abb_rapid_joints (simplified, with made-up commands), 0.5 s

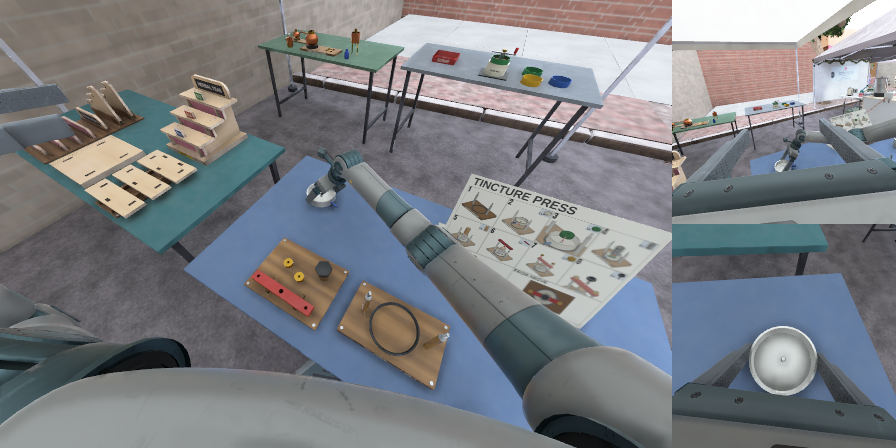R joints 52 -6 -50 59 -141 66 -7, 755 174 27, 33 43 -84, 79 -61 0, 116. L joints 9 48 69 131 -63 87 -1, 371 438 515, 76 -65 -7, -65 -76 5, 128. Torso joints 724. Base. Camera 128 15 661, 60 9 -79, 16 -99 0
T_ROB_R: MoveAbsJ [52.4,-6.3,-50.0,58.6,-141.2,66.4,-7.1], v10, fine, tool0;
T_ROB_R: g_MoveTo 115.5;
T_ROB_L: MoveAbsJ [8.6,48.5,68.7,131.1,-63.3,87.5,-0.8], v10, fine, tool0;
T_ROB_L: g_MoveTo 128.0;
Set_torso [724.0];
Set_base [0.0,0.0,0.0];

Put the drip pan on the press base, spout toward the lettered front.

T_ROB_R: MoveAbsJ [57.0,-5.1,-49.1,66.0,-139.1,74.9,-2.7], v150, fine, tool0;
T_ROB_R: g_MoveTo 110.0;
Set_base [0.0,-0.1,0.0];
